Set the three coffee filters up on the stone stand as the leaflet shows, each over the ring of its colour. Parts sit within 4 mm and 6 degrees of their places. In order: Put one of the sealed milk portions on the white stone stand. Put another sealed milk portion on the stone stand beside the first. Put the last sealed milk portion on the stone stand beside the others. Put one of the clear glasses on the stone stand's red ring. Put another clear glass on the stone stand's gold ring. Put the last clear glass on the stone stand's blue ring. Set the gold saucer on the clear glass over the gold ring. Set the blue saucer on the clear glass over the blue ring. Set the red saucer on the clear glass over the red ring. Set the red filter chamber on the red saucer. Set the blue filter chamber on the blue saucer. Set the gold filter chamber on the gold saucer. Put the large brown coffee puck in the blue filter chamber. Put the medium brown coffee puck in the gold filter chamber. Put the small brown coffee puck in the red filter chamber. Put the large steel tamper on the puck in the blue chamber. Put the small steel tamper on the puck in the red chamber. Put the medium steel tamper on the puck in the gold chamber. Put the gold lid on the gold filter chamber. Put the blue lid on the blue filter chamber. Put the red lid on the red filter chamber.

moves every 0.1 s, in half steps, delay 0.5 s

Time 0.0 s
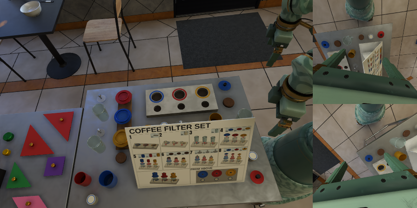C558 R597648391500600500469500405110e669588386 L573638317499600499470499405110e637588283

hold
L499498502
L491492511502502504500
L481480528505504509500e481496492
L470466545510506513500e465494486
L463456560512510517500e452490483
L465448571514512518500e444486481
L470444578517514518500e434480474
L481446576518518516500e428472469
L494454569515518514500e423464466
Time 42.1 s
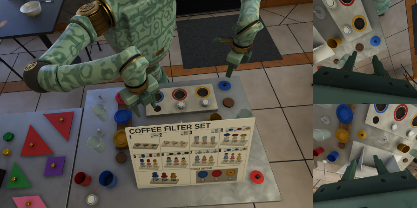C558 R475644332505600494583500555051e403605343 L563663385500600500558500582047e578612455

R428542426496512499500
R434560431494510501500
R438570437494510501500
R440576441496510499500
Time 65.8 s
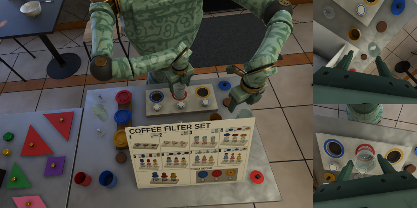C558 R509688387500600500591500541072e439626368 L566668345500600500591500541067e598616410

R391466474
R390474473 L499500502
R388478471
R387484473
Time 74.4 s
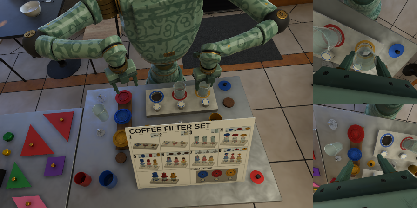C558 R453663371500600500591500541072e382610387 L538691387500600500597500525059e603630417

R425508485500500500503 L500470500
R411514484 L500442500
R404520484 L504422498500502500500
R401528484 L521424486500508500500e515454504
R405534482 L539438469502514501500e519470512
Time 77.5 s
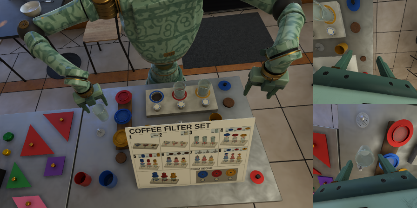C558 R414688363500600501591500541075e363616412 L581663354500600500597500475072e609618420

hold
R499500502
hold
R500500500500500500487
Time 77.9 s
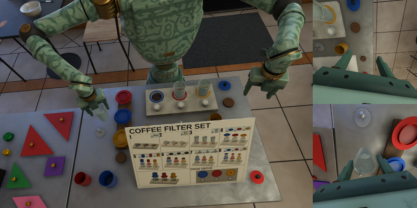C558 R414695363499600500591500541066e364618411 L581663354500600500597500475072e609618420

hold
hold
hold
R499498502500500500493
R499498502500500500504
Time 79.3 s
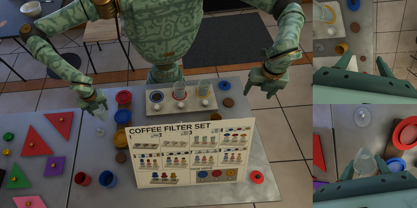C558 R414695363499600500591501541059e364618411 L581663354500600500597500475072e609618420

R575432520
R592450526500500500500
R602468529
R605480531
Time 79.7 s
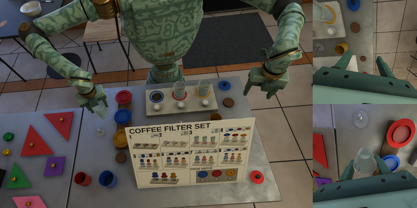C558 R417687363499600500591501541059e364617411 L581663354500600500597500475072e609618420

R607486532
R605490531
R605494531
R605500531
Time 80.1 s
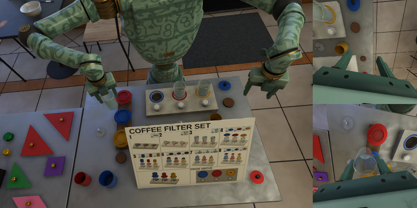C558 R433675368500600500591500541059e368615404 L581663354500600500597500475072e609618420

R604504530
R589512526
R570520521
R540528513
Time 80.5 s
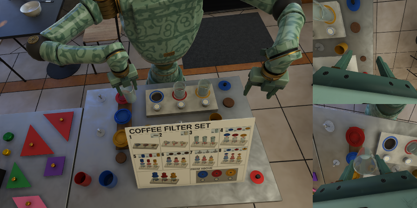C558 R452672374499600500591501541059e381616388 L581663354500600500597500475072e609618420

R516528505 L499498502
R504518501
R500508500
hold
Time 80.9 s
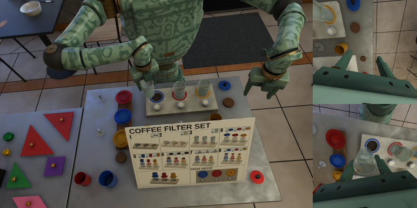C558 R475674381499600500591501541059e401616374 L581663354500600500597500475072e609618420

hold
hold
R500500500
hold
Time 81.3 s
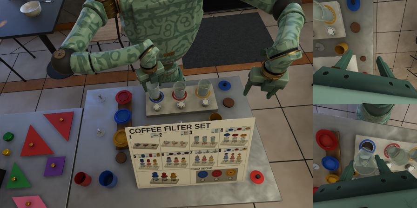C558 R479679382500600500591500541058e407620372 L581663354500600500597500475072e609618420

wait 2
R502502507
R506508512
R508520516
R508528519
R505526514
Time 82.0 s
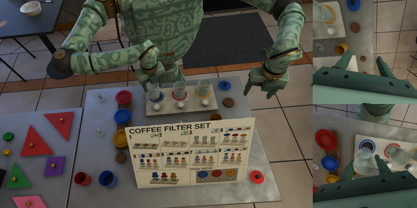C558 R479680382500600500591500541058e407620372 L581663354500600500597500475072e609618420

R502518507
R500514503
R500512500
R500512500
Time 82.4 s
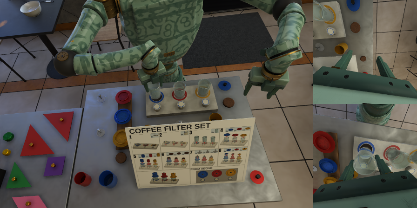C558 R480683384500600500591500541058e408622372 L581663354500600500597500475072e609618420

R499512502
R499512502
R499512502
R499510502
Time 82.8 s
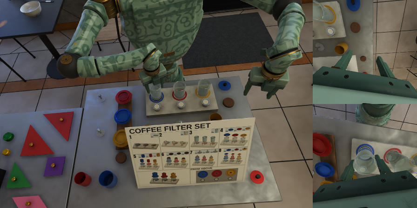C558 R480687385500600500591500541058e409625372 L581663354500600500597500475072e609618420

R500508500
hold
hold
R500500503500500500514
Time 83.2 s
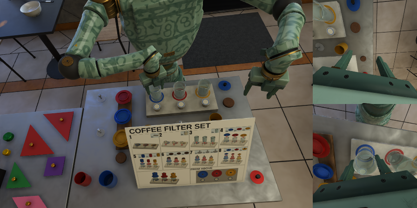C558 R480690385500600500591500541058e409627372 L581663354500600500597500475072e609618420

hold
hold
hold
R500498500
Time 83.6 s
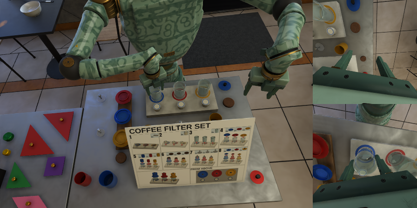C558 R480691385500600500591500541059e409628373 L581663354500600500597500475072e609618420

R500486500
R500470500
R500448500
R497432498
R488434486
R478450470
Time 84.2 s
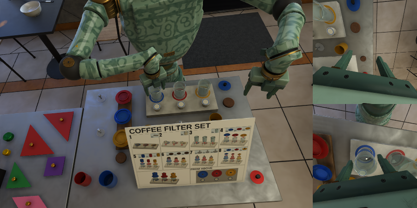C558 R480691385500600500591500541073e409628373 L581663354500600500597500475072e609618420

R460472447
R447488428500500500503
R438498417
R437502415
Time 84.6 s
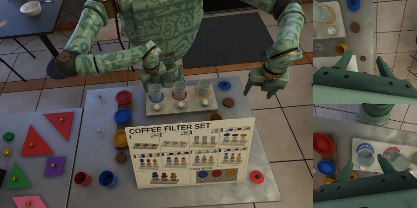C558 R480682385500600500591500541073e409621372 L581663354500600500597500475072e609618420

R437506415e460514525
R437510415e468516521
R437514415e477518517
R437516415e486512512
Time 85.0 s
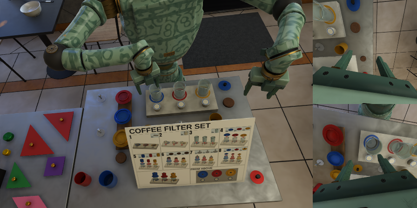C558 R474675377500600500591500541073e400616375 L581663354500600500597500475072e609618420

R438520417
R441524419
R450532431
R460538447
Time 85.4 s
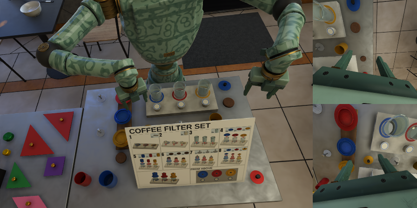C558 R460676356501600501591499541076e391618380 L581663354500600500597500475072e609618420

R477536467
R491530485
R500518497
R502508501
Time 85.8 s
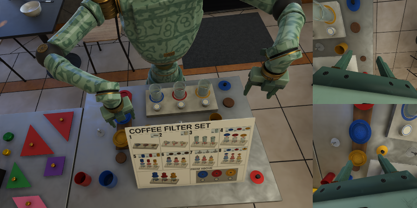C558 R447680338501600501591499541076e389621382 L581663354500600500597500475072e609618420

hold
R499502502
hold
hold
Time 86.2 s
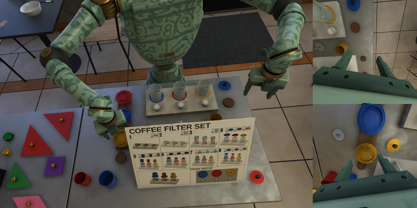C558 R442687330500600501591499541076e390625381 L581663354500600500597500475072e609618420

hold
R502508501
R504518501
R504532501
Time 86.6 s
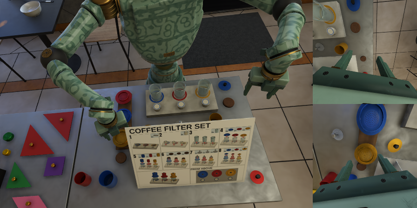C558 R442689330500600500591500541076e390625382 L581663354500600500597500475072e609618420

R504542501
R503538500
R500526500500500500491
R500512500
R500504503
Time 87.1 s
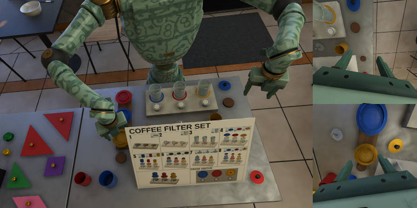C558 R442690330500600500591500541076e391626381 L581663354500600500597500475072e609618420

hold
hold
R500500500
R500500500499500502487
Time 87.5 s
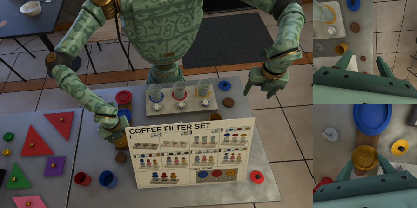C558 R442698330500600500591500541066e392630381 L581663354500600500597500475072e609618420

hold
R500498500500500500500
hold
hold
hold
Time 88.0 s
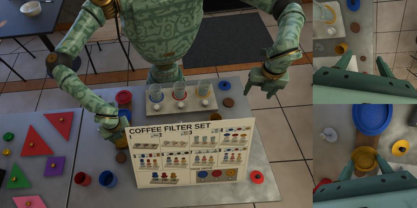C558 R443699330500600500591500541067e392630381 L581663354500600500597500475072e609618420

hold
R500498503500500500492
hold
hold
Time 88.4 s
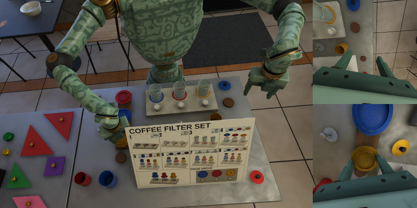C558 R443699330500600500591500541059e393630381 L581663354500600500597500475072e609618420

hold
R500486500
R505470504
R523456513
R543452523
R566454536
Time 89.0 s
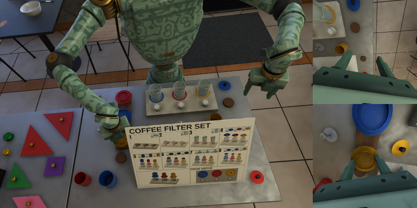C558 R443699330500600500591500541059e393630381 L581663354500600500597500475072e609618420

R584460545
R593464550
R595466551
R596466552
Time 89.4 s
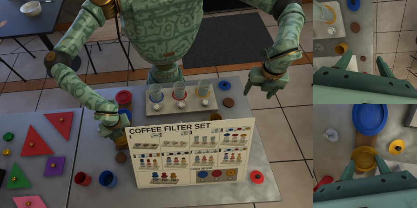C558 R444694331500600500591500541059e392628381 L581663354500600500597500475072e609618420

R595468551
R595470551
R596472552
R596474552
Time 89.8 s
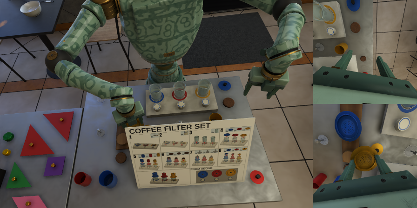C558 R460685340499600500591501541059e398624377 L581663354500600500597500475072e609618420

R596474552
R596476552
R596476552
R598478550
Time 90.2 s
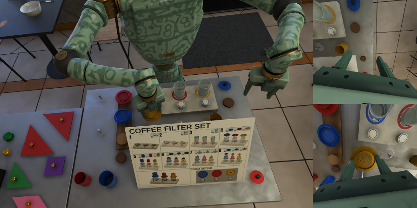C558 R480678351499600500591501541059e411620371 L581663354500600500597500475072e609618420

R598480553e593490504
R598482553500500497500
R594486552
R579494541
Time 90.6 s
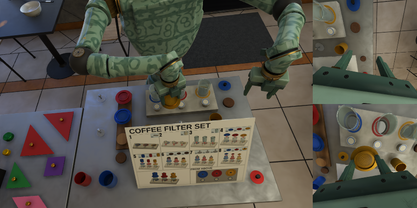C558 R501673362499600500591501541059e428615367 L581663354500600500597500475072e609618420

R561506532
R537518521
R515526509
R503518502
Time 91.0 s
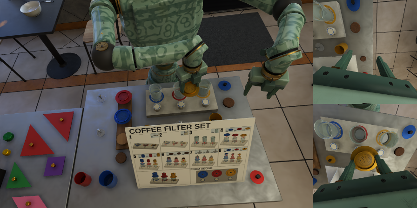C558 R521669373499600500591501541059e449612368 L581663354500600500597500475072e609618420

R500508500
hold
hold
R499500502
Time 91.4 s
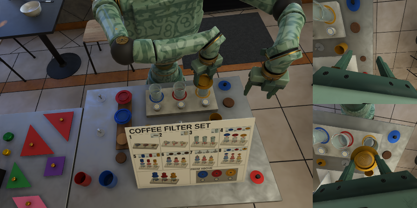C558 R534670381500600500591500541059e463612372 L581663354500600500597500475072e609618420

hold
hold
hold
R503504510
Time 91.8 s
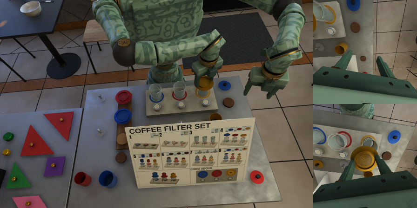C558 R535673381500600500591500541059e463614372 L581663354500600500597500475072e609618420

R507510521
R513518533
R516524535
R510528526
R503526512
R500520503
R500514500
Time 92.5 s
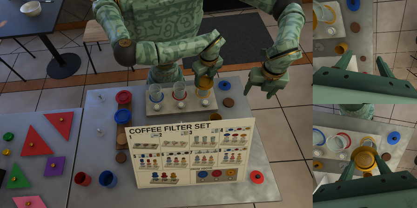C558 R536674383500600500591500541059e464614372 L581663354500600500597500475072e609618420

R500512500e499516502
R499510502
R499510502
R499508502
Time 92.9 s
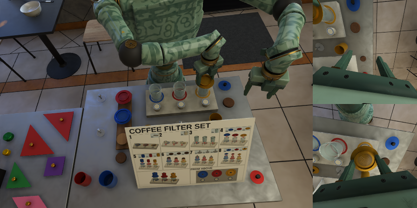C558 R538680388500600500591500541059e467618374 L581663354500600500597500475072e609618420

hold
hold
R500500500500500500513
hold
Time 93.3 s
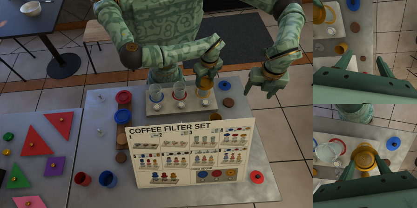C558 R538683388500600500591500541059e467620374 L581663354500600500597500475072e609618420

hold
R499500502
R499498502
R497484500
